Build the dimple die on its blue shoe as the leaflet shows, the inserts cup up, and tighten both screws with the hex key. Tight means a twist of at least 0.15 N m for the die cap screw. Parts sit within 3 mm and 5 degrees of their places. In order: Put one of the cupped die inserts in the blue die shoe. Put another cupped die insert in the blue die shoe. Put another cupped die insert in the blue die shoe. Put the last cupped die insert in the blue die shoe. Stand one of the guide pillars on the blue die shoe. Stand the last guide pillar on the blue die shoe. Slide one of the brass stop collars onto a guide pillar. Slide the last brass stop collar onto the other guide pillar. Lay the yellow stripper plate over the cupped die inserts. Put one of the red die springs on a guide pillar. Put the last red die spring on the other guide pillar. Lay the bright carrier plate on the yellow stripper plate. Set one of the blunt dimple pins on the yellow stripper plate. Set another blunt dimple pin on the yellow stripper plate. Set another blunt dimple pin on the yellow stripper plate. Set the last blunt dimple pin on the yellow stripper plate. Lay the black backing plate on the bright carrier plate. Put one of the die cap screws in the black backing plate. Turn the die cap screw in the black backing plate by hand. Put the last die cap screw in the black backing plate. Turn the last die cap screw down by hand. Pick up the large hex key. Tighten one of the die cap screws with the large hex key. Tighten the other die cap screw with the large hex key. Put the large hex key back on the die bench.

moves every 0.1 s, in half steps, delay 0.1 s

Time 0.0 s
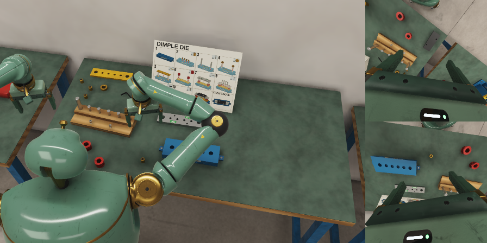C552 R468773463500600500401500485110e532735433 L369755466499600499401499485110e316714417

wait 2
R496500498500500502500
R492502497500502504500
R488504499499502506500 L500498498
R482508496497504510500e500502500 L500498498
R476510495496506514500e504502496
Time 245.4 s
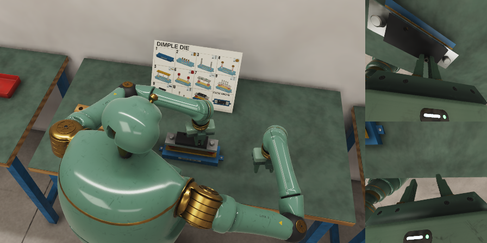C552 R582797422500600498600500503049e588764354 L522806460500600499600500491012e452750479

L496502500502610500500e499528492
L496502500502610500500
L496502500500610502500
L496502500500610502500
L494502499500610500500
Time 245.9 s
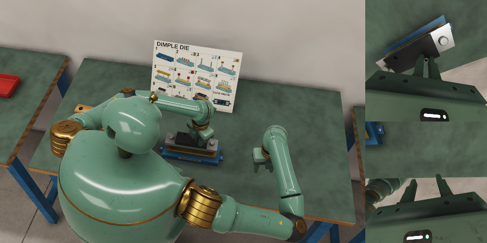C552 R582797422500600498600500503049e588764354 L522806460500600500546500411012e452756477

L494502501500610500500e497530488
L494502501500610502500
L496502502500602502500
L496502500500566502500
L496502500500524500510
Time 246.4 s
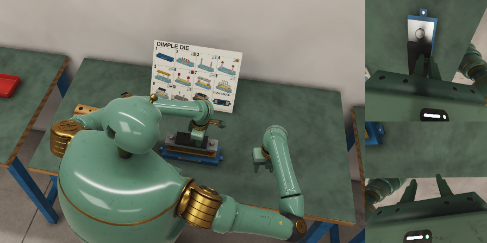C552 R582797422500600498600500503049e588764354 L522806460500600500452500412012e452762474

L496502500500504500508
hold
hold
hold
hold
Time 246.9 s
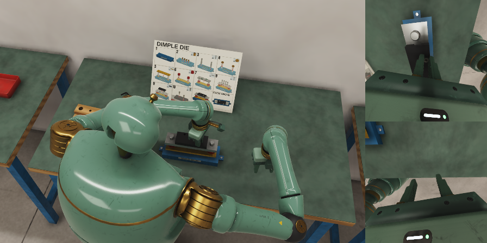C552 R582797422500600498600500503049e588764354 L522806460500600500450500413020e451762474

L498500500500496502500
L500500500500484502500
L500502500500466500500
L498502500500434500500
L498502500500406500500
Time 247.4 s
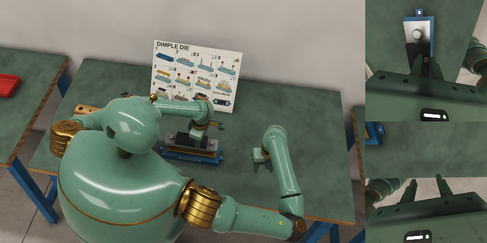C552 R582797422500600498600500503049e588764354 L522806460500600500466500406020e452760475

L498502502500394500500
L498500502500392500500
L498500500500392500500e501484508
L498500500500394500500
L500500500500394502500
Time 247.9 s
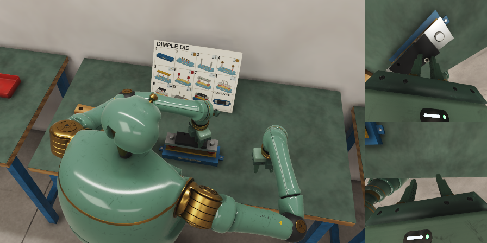C552 R582797422500600498600500503049e588764354 L522806460500600500558500418020e451755478

L500500500500392502500
L500500498502392500500
L500500500502394500500
L500500502500394500500
L500500502500392500500
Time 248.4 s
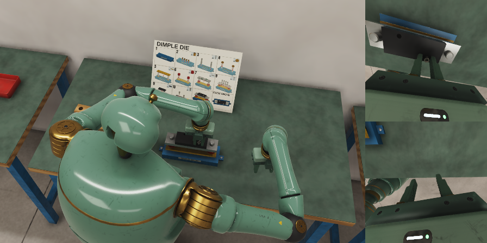C552 R582797422501600498600500503049e588764354 L522806460499600500600501502020e452748480

L500500500500392500500
L500500500500392500500e502482502
L500500500500394500500
L498500500500394500500
L498500500500394500500
